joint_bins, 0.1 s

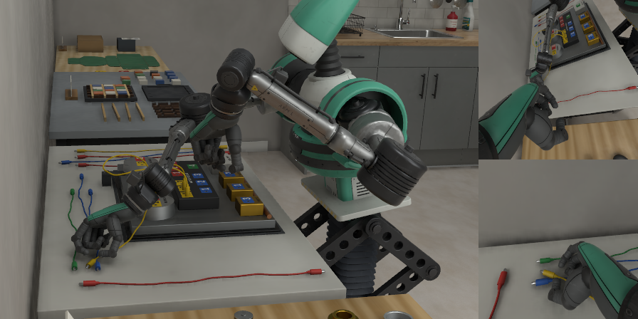R joints 89 -1 -99 65 34 -60 127, 639 154 11, 26 47 -84, 88 -48 0, 12, tips 17 28 106, 18 66 108, 6 44 74, -10 40 66, -21 39 60. L joints 74 80 -32 101 114 -107 -41, 401 372 262, -14 16 -98, -32 93 20, 11, tips 17 -28 107, 17 -66 108, 6 -43 74, -10 -40 66, -21 -39 59. Torso joints 196. Base. Camera 705 1623 680, -24 -93 -29, -97 24 4

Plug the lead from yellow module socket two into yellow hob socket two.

127 128 128 128 127 129 129 31 128 128 128 128 128 128 128 128 128 128 128 128 128 128 128 128 128 128 128 128 128 128 31 128 128 128 128 128 128 128 128 128 128 128 128 128 128 128 128 128 128 128
